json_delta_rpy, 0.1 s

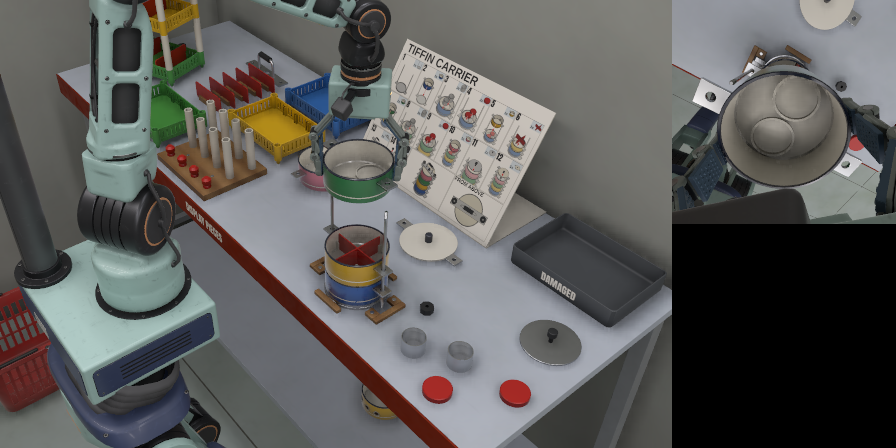R 415 -67 275, 0 1 -100, 71 -71 -1, 119. Base. Camera -271 -872 1011, 48 61 -63, 78 -62 0

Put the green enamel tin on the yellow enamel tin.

{"arm": {"position": {"x": 0.1, "y": -0.7, "z": -9.6}, "grip": 0.79}}
